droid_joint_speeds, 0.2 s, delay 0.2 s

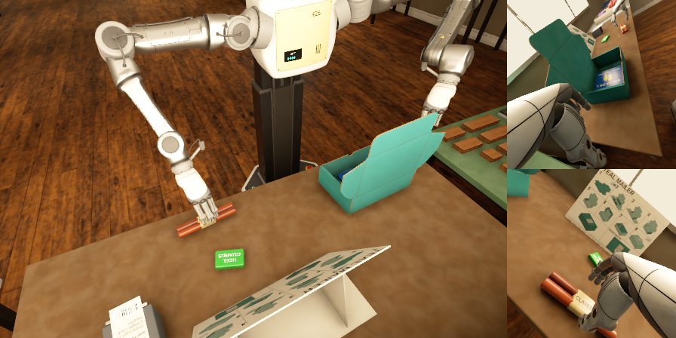R joints 13 101 -62 115 14 -11 76, 464 -520 864, 0 0 -100, 98 19 0, 67, tips 12 9 134, 25 92 135, 7 92 135, -11 93 132. L joints 72 90 -99 134 66 -23 13, 494 287 937, 0 0 -100, -57 82 0, 59, tips 10 0 134, 16 -103 135, 7 -47 80, -11 -44 72. Torso joints 747. Base. Camera 1080 -537 1595, -68 21 -70, 37 93 -8

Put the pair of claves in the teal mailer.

[-0.09, -0.19, 0.06, -0.14, -0.08, -0.02, -0.03, 0.35, 0.000, 0.000, 0.000, 0.000, 0.000, 0.000, 0.000, 0.000, 0.000, 0.000, 0.000, 0.000, 0.00, 0.00, 0.00, 0.00, 0.00, 0.00, 0.00, 0.43, 0.000, 0.000, 0.000, 0.000, 0.000, 0.000, 0.000, 0.000, 0.000, 0.000, 0.000, 0.000, 0.000, 0.000, 0.000, 0.00]
